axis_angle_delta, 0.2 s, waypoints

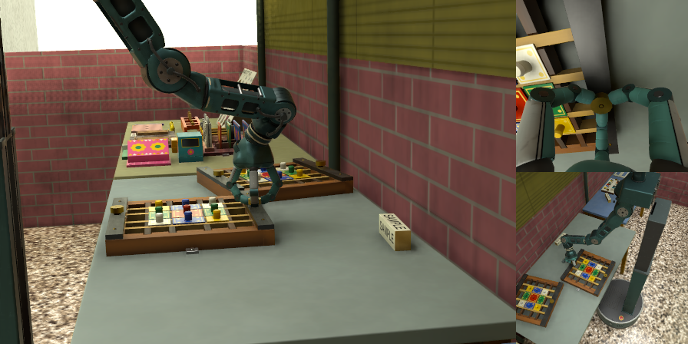R 446 98 45, 0 -1 -100, 73 -68 1, 22, tips 0 -20 135, 17 10 135, -17 10 135. Base. Camera 118 -1516 438, 20 96 -19, 98 -21 -3

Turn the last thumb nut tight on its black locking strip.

position: -0.1 0.1 0.1; rotation: 0.03 -0.01 -1.00 24.2; gripper: 0.7; thumb: 0.0 1.1 -0.6; index: -1.5 -0.9 -1.1; middle: 1.5 -0.9 -1.1
base: 0.0 0.0 0.0
